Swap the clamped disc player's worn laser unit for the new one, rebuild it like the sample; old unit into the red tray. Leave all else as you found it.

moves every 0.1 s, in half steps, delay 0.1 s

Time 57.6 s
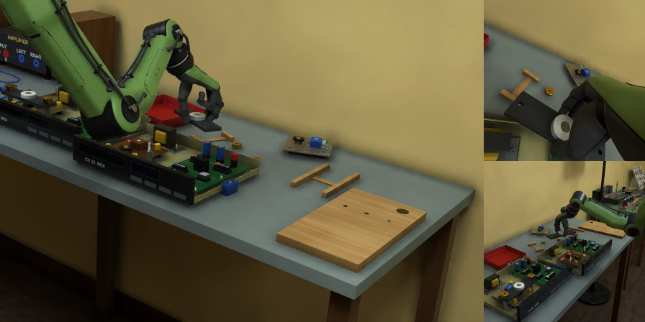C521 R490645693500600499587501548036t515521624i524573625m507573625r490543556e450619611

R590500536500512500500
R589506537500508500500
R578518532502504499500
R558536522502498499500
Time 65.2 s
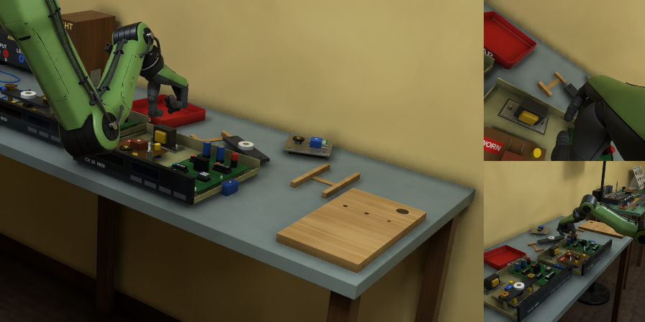C521 R467644686505600500567497574005t518531605i519560606m506544573r490540565e440626600

R440500482500480500500t500499501i499504501m500500501r500500501
R440502482500480500500t500499501m500500501
R439502480498480501500i499504501
R439502480498480501500
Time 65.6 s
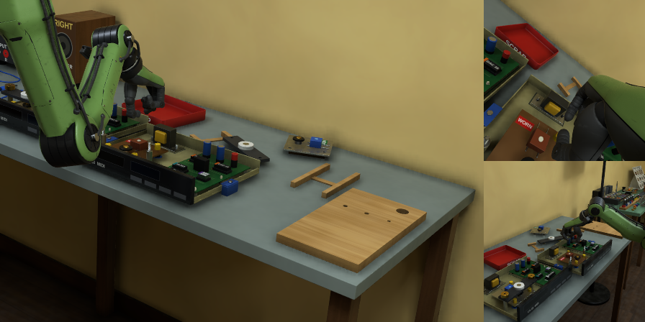C521 R454644682505600500555497583008t518531606i518563607m506544574r490540566e431629595

R440504482500480500500
R443510482500480500500
R451520484500482500500
R463528487500486500500
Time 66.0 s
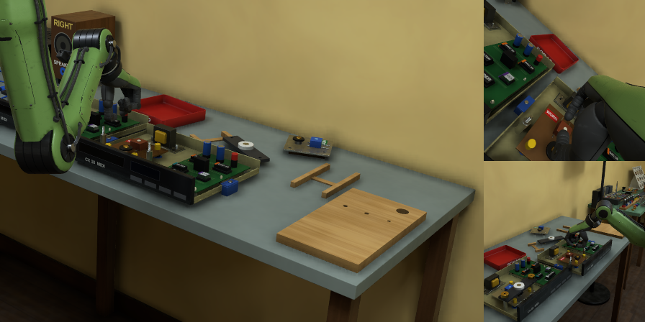C521 R442647678505600501542497591008t518530606i518563608m506544574r490540566e421632589

R479528495500492500500
R492526499500496500500
R497516500
hold
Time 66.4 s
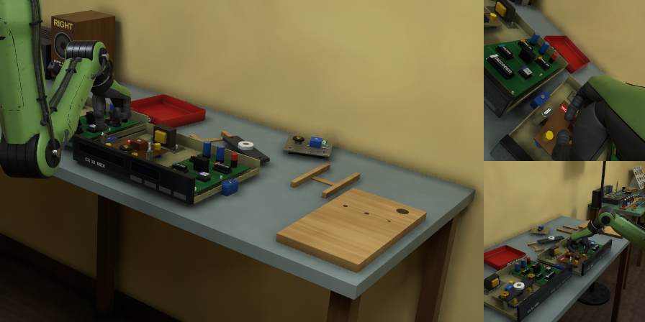C521 R439652677505600502538497592008t518530606i518563608m506544574r490540566e418632586

hold
R500518503
R501536504500498500500
R501542502
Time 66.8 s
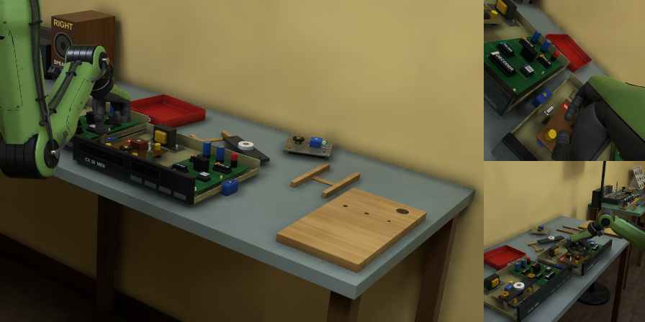C521 R439655677505600502538497592008t518530606i518563608m506544574r490540566e417632586

R501538502
R500530500
R500522500500498500500
R498516501
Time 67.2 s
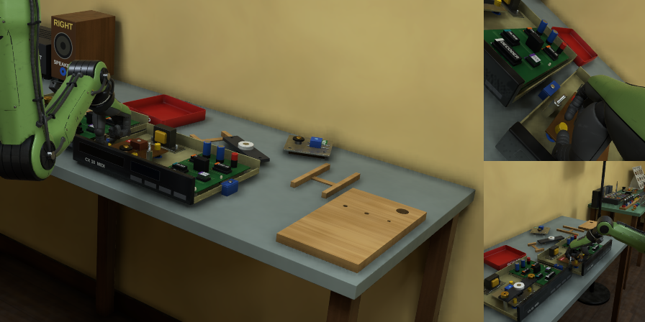C521 R439662677504600502537497593008t518530606i518563608m506544574r490540566e416632584

R498512501
R500508500
hold
hold
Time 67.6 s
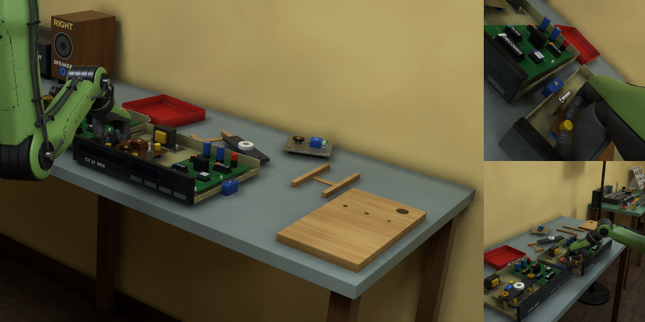C521 R439664677504600502536497593008t518530606i518563608m506544574r490540566e415632583

R500500500
Rt500504500i501496500
Rt500505500
Ri500495500
Rt500498500i500495500
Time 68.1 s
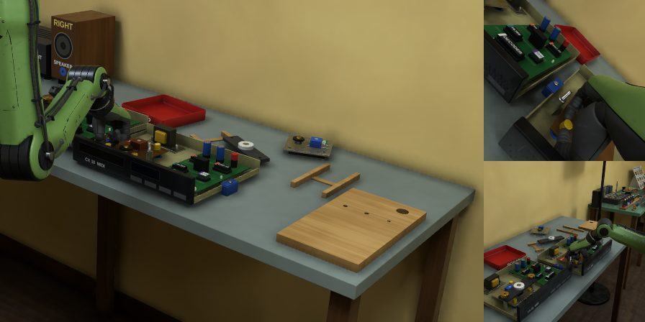C521 R439664677504600502536497593003t518533606i518560608m506544574r490540566e415632583

Rt500502498i500496498
Rt502514492i503487492m500500497r500500498
Rt503525484i505479484r500500497
Rt504527482i505477482m500500497
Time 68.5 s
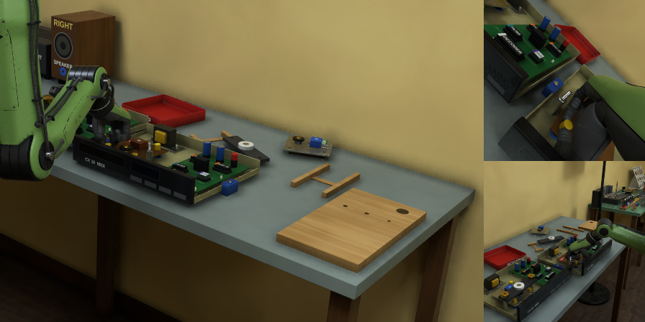C521 R439664677505600502536497593002t518534606i521558607m506544573r490540565e415632583

Rt504527481i503475480m500500497r500500497
R501494502t505528480m500500497r500500497
R501490502i506475480m500500497
R501486504m500500497r500501497
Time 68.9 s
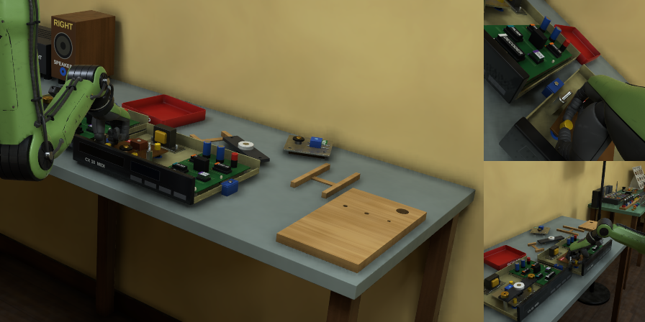C521 R439664677504600501536497593001t517535607i519558608m506544568r490540560e415632583

R501482504
R501478504m500500497r500501497
R500482503t504525482i506475479m500500497
R498484501t504523485r500501498
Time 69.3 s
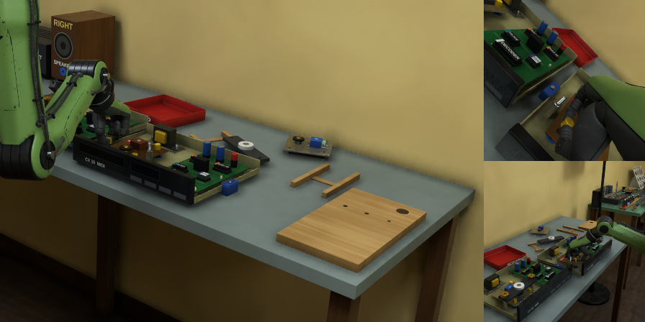C521 R439661678505600502537497593000t517538604i518558608m507544565r490541557e416632584

R498482501500502500500
R500488500m500501499r500501499
hold
R500500500500500500500
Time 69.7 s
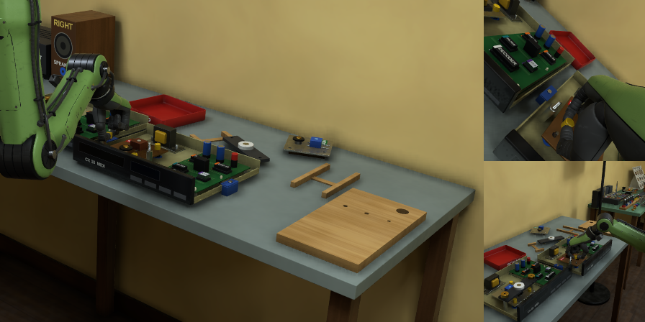C521 R439658678504600502537497593000t516538604i519558608m507544563r490543556e416632585

hold
R500496500t506522487i506476481r500501500
R499480498t506518490i505479484m500501499
R499466496500502500500t505514494i504483488
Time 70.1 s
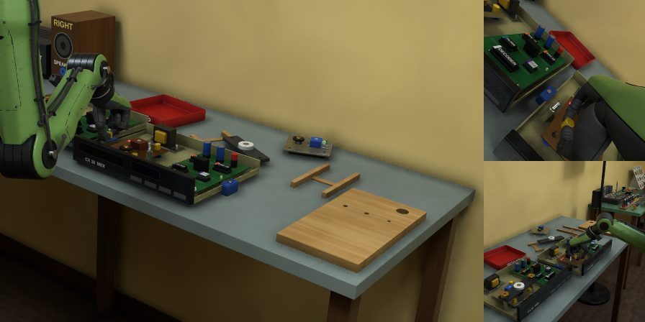C521 R439657678505600502537497593000t516537604i518558608m507545563r490543556e416632585

R500464497t504510496i503486491
R502470499500502500500t503509497i503488492
R500482500t502509496i502489493
Rt501508496i502491494
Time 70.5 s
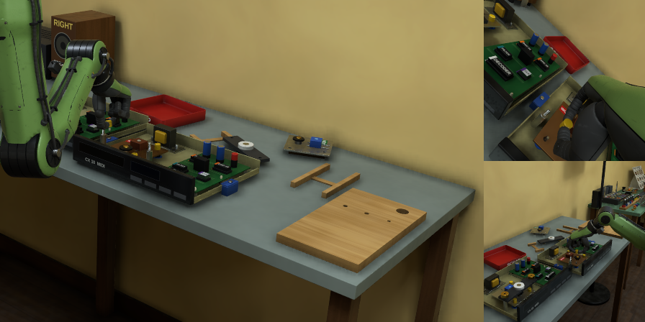C521 R439650677505600502539496592001t518535606i518557607m506546562r490544556e418632587

Rt501508496
Rt501507497i502492495
R502500503
R512496516500502500500i501493496
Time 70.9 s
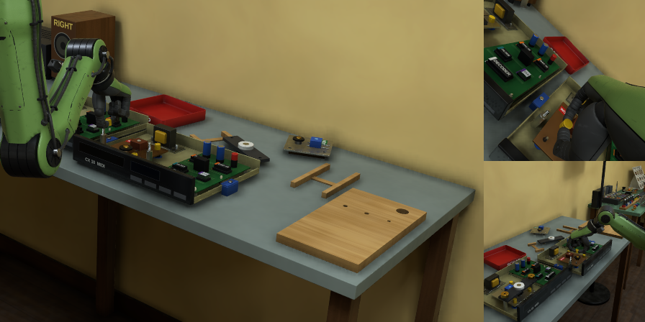C521 R439650678505600502539497592002t518534606i519557607m506546562r490544556e418632588

R525492534500506500500
R539494553500508500500t501507497
R548498569500510500500
R555498576500510500500
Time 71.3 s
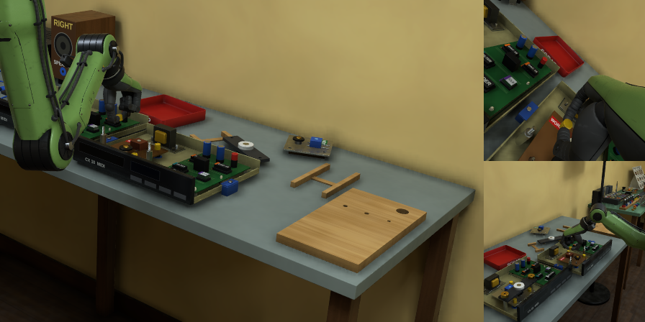C521 R447649688505600501544497590002t518534606i519557607m506546562r490544556e424631599

R558498579500510500500
R557498578502508499500
R557498578502508499500
R557500578500506500500
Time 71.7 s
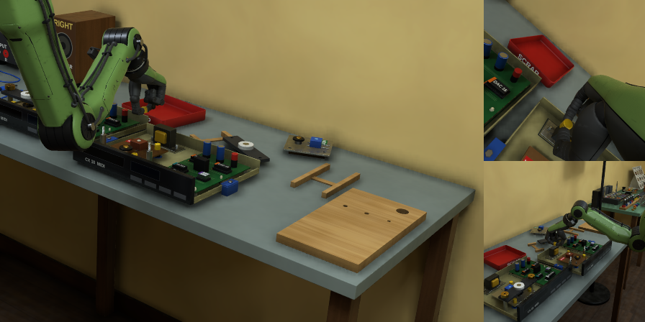C521 R459649706505600501550497587002t518534606i519557607m506546562r490544556e430626617

R557500578500506500500
R558502576502504499500
R557506575502504499500
R551526567
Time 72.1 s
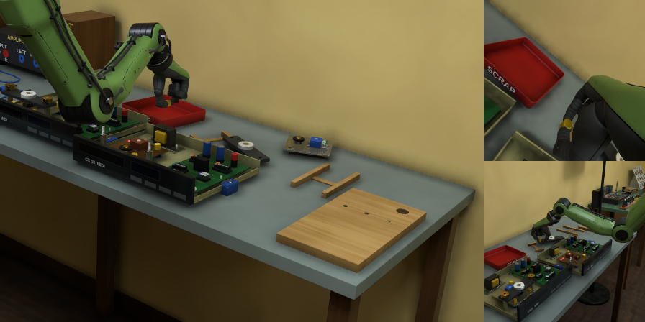C521 R472650723504600500553497585002t518534606i519557607m506546562r490544556e436617633

R542548554502498499500
R524564530
R507568510502498499500
R500560500502498499500
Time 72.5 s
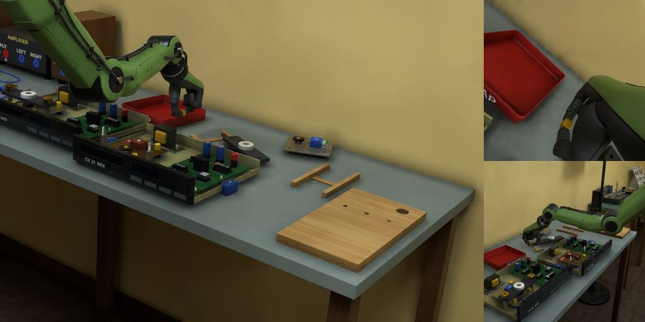C521 R477662731504600501552497585002t518534606i519557607m506546562r490544556e437612641

R499546498502498499500
R499534498
R500526500500498500500
R500518500
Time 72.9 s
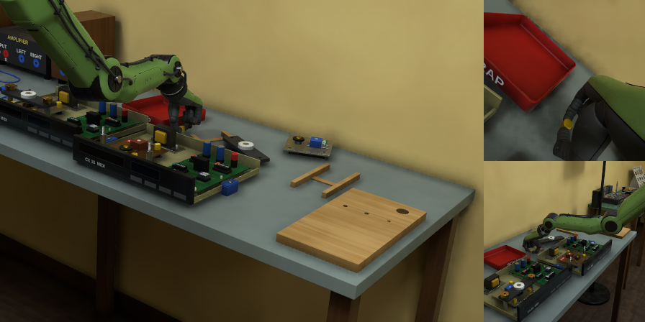C521 R477670731505600501551497586002t518534606i519557607m506546562r490544556e437611641

R500512500
hold
hold
hold
Rt500503499i501496498
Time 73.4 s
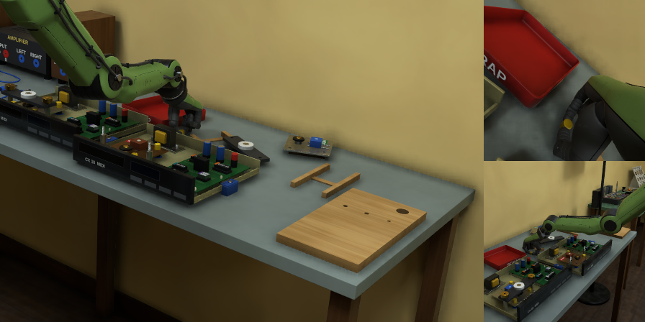C521 R477672731505600501551497586002t518534606i519557607m506546562r490544556e437611642

Rt501500500i500499500
Rt500498500i500501500
Rt500497501i500502500
Rt500496500i500503499
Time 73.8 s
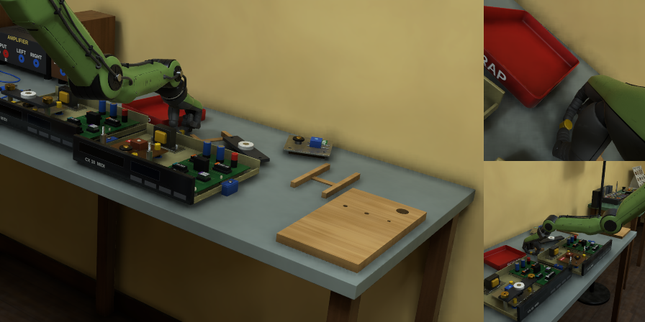C521 R477672731505600501551497586005t518532606i518559608m506546562r490544556e437611642

hold
Rt500497500
hold
R500496500t500498500
R500488500
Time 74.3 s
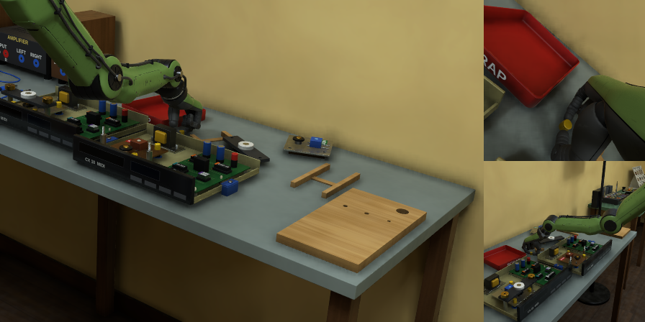C521 R477672731505600501551497586009t518529606i518561607m506546562r490544556e437611642

R500478500t500501500i500502500m500499503r500499503
R500470500499500498500i499502501m500499506r500497506
R500462500t499502501r500497507
R500452500m500500506r500498506
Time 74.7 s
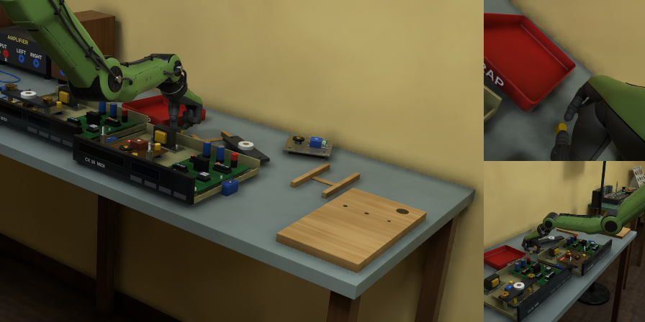C521 R477668731505600501551497586009t518530606i518563607m506545565r490542559e437612641

R499440491499502498500m500500505r500500504
R494428475500504497500m500499505
R486436451502506499500m500500502r500500502
R483458426500510500500m500500502
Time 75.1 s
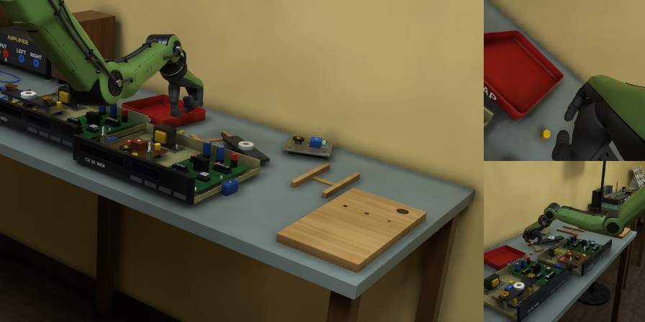C521 R477653727507600501552495585008t517530607i518563608m507544573r490541565e438616634

R478480409501514502500
R476494403502516503500
R475500402502516503500
R476502403501514502500
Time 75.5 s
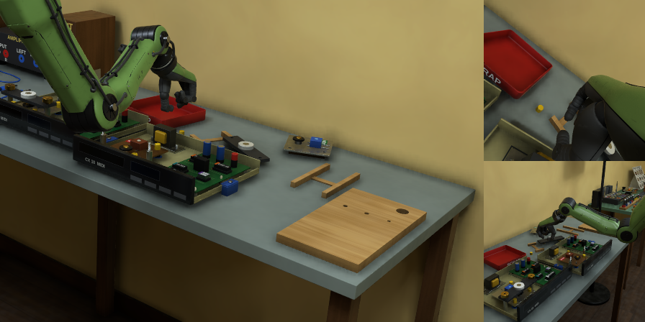C521 R472649707505600502561495579008t517530607i518563608m507544574r490540566e438624615

R478504409501512502500
R480506418501512502500
R483510433500510503500
R488516457
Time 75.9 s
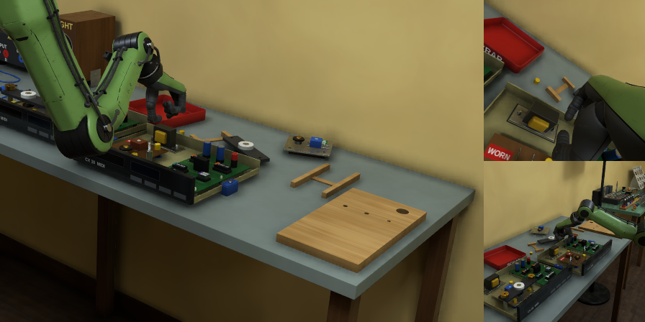C521 R468649690504600504567494574008t517530607i518563608m507544574r490540566e439627601

R493518478500502500500
R499510491
R499502498500500500500
hold
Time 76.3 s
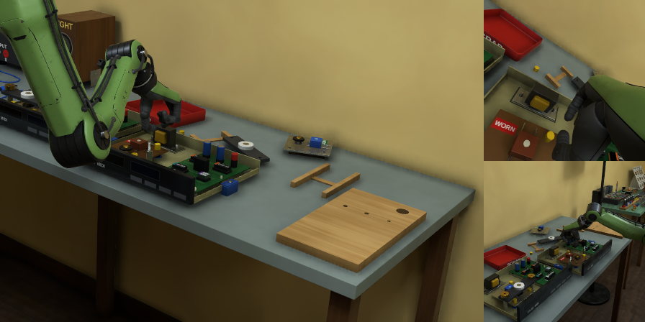C521 R466652683504600504569495572008t517530607i518563608m507544574r490540566e439627593

hold
R500518503500498500500
R500536503500496500500
R501542502500494500500
R501538502
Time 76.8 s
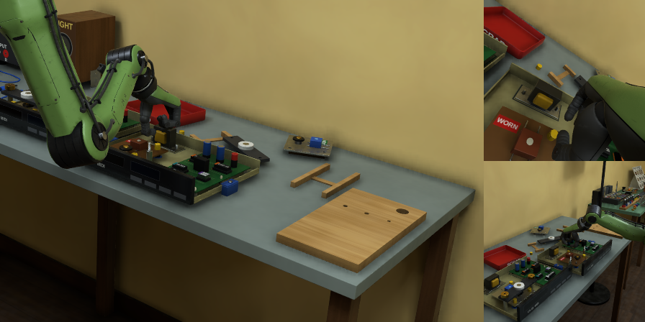C521 R466657684503600504567495574008t517531607i518563608m507544574r490540566e437627592

R500530500500496500500
R498522501
R498518501500498500500
R500514500500498500500
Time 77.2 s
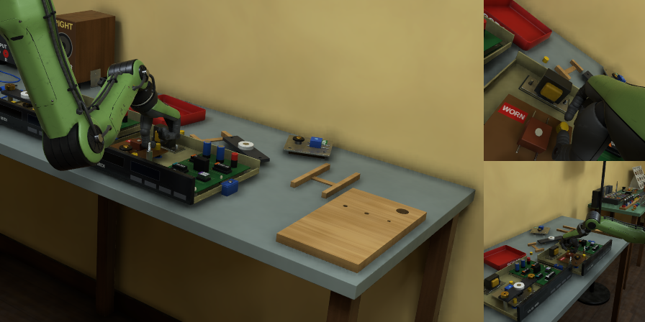C521 R466663684503600504565495575008t517531607i518563608m507544574r490540566e436628591

hold
hold
Rt500504500i500496500
Rt500505500i500495500
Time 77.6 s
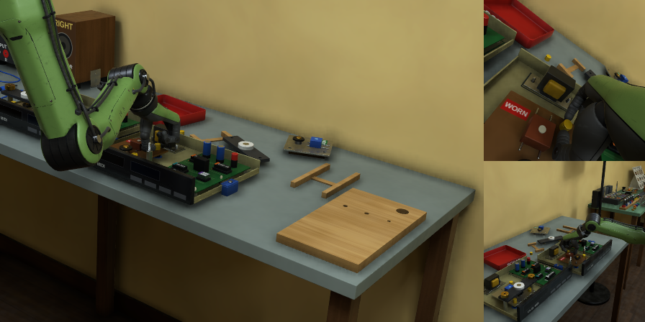C521 R466664684503600504565495576008t517531606i518563608m507544574r490540566e436628591

Ri500495500
Rt500498500i500495500
Rt501503497i501495497r500500499
Rt502515491i503485490m500500497r500500497
